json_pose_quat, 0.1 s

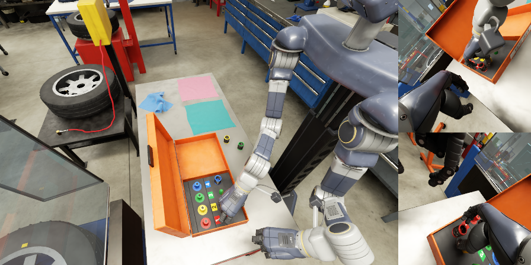R 445 233 74, 2 1 -100, 86 50 2, 44, tips 15 18 124, 24 78 126, 7 76 125, -10 40 66, -22 39 60. L 376 358 143, 0 0 -100, -90 43 0, 33, tips 15 -23 125, 23 -71 126, 7 -71 125, -10 -40 66, -22 -39 60. Base. Camera 609 396 817, -16 -61 -77, -97 26 -1
{"right": {"position": [0.445, 0.233, 0.074], "rotation": [0.004, 0.499, 0.867, 0.010], "gripper": 0.044, "thumb": [0.015, 0.018, 0.124], "index": [0.024, 0.078, 0.126], "middle": [0.007, 0.076, 0.125], "ring": [-0.010, 0.040, 0.066], "little": [-0.022, 0.039, 0.060]}, "left": {"position": [0.376, 0.358, 0.143], "rotation": [0.001, 0.536, -0.844, -0.002], "gripper": 0.033, "thumb": [0.015, -0.023, 0.125], "index": [0.023, -0.071, 0.126], "middle": [0.007, -0.071, 0.125], "ring": [-0.010, -0.040, 0.066], "little": [-0.022, -0.039, 0.060]}, "base": [0.000, 0.000, 0.000]}

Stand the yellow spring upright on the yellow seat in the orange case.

{"right": {"position": [0.440, 0.217, 0.104], "rotation": [0.001, 0.495, 0.869, 0.006], "gripper": 0.043, "index": [0.024, 0.077, 0.126], "little": [-0.021, 0.039, 0.060]}, "left": {"position": [0.376, 0.358, 0.144], "little": [-0.021, -0.039, 0.060]}}
